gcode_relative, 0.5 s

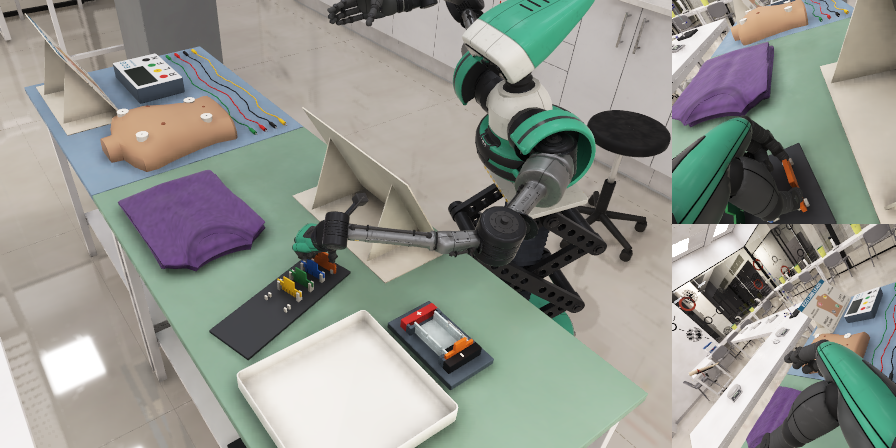R 479 -196 450, 70 67 -24, 69 -72 2, 96, tips 15 -12 123, 21 106 124, 4 106 125, -13 107 122, -28 104 102. L 617 243 52, -26 -24 -94, -66 75 -1, 21, tips 15 -21 125, 15 -70 126, 6 -43 74, -10 -40 66, -21 -39 59. Base. Camera 765 1298 987, -13 -77 -62, -99 16 1

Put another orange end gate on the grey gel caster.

T2 G91 G1 X0.0 Y0.0 Z0.0 A0.0 B0.0 C0.0 S1.0
T2 M100 (thumb) 0.6 -7.1 -0.8
T2 M100 (index) 1.4 9.3 -1.9
T2 M100 (ring) 0.0 -0.5 -1.1
